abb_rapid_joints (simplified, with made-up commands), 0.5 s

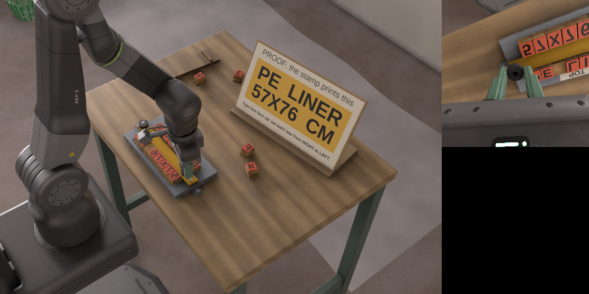R joints -1 23 122 0 34 -164, 353 -61 75, 1 0 -100, 25 97 0, 27. Torso joints 429. Base. Camera -72 -790 1114, 39 53 -75, 81 -59 0
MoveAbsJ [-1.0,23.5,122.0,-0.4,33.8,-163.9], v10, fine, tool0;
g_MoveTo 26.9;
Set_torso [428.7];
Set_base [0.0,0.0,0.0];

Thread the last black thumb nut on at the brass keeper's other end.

MoveAbsJ [-1.0,23.9,121.7,-0.1,33.7,-164.1], v10, fine, tool0;
g_MoveTo 19.0;
Set_base [0.0,0.1,0.0];
